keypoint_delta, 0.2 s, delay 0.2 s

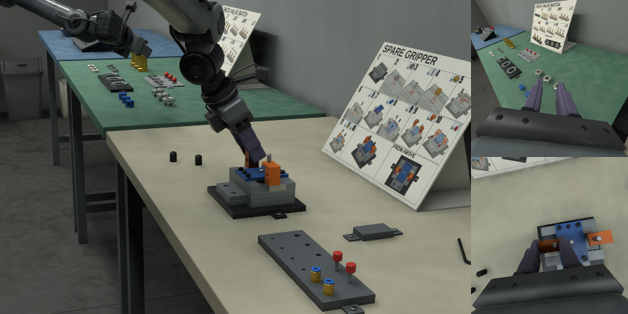R 40 366 1292, 47 86 17, 34 0 -94, 38. L -266 264 1989, 30 38 87, 85 32 -43, 29. Base. Camera 455, 0 28 96, 100 -2 0

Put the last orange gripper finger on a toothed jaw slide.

R500501500495500514505500486 L500500500 B500500500
